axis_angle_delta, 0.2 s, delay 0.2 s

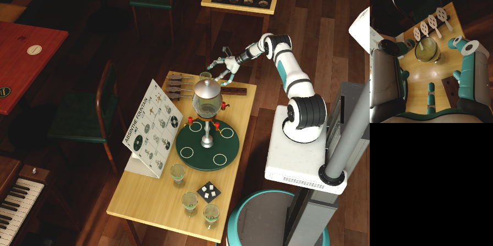R 516 -549 139, 74 20 -64, -62 -16 -77, 113, tips 0 -65 147, 62 -20 147, 38 52 147, -38 52 147, -62 -20 147. Base. Camera 204 952 1609, 21 -59 -78, -96 -27 -5

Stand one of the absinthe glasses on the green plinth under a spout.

position: 1.6 0.5 -1.4; rotation: -0.91 -0.40 -0.03 0.3; gripper: 11.3; index: 0.0 0.0 0.0; middle: 0.0 0.0 0.0; ring: 0.0 0.0 0.0; little: 0.0 0.0 0.0
base: 0.0 0.0 0.0
